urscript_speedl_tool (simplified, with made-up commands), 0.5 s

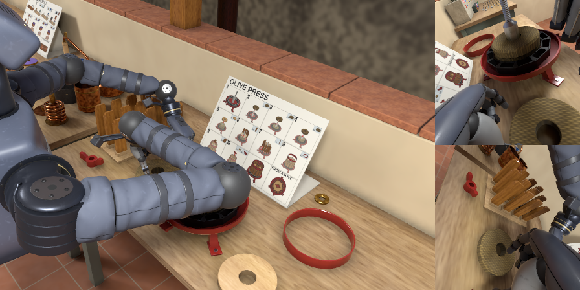R -186 695 923, 20 98 4, -24 1 97, 41, tips 15 8 124, 15 85 125, 7 44 74, -10 40 66, -21 39 60. L -110 762 1058, -19 96 -23, -79 -1 61, 41, tips 15 -8 124, 15 -85 125, 6 -43 74, -10 -41 66, -21 -39 60. Base. Camera 833, 2 56 83, 100 -4 0

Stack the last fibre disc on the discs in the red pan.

right: speedl(in_tool([0.089, 0.137, 0.118, -0.12, -0.06, -0.47]), a=5)
right: rq_move(146)
right: set_thumb([0.000, 0.000, 0.000])
right: set_index([0.000, 0.000, 0.000])
right: set_middle([0.000, 0.000, 0.000])
right: set_ring([0.000, 0.000, 0.000])
right: set_little([0.000, 0.000, 0.000])
left: speedl(in_tool([-0.045, -0.005, 0.000, -0.21, 0.08, 0.66]), a=5)
left: rq_move(146)
left: set_thumb([0.000, 0.000, 0.000])
left: set_index([0.000, 0.000, 0.000])
left: set_middle([0.000, 0.000, 0.000])
left: set_ring([0.000, 0.000, 0.000])
left: set_little([0.000, 0.000, 0.000])
set_base([0.000, 0.000, 0.000])
